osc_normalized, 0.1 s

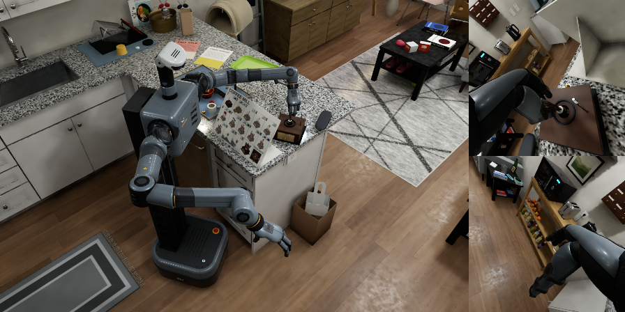R 628 -446 314, 0 0 -100, 100 7 0, 96, tips 16 -13 122, 29 106 123, 6 107 124, -18 107 121. L 516 511 164, 0 2 -100, -44 90 1, 21, tips 17 -28 123, 25 -65 124, 6 -65 124, -13 -41 62. Base. Camera 739 -1152 1494, -23 66 -71, 95 30 -2

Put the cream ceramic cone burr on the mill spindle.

[0.000, 0.000, 0.000, 0.000, 0.000, 0.000, -1.00, 0.000, 0.000, 0.000, 0.000, 0.000, 0.000, 0.000, 0.000, 0.000, 0.000, 0.000, 0.000, 0.001, 0.000, 0.021, 0.000, 0.000, 0.000, 0.55, 0.000, 0.000, 0.000, 0.000, 0.000, 0.000, 0.000, 0.000, 0.000, 0.001, -0.002, 0.007, 0.000, 0.000, 0.000]
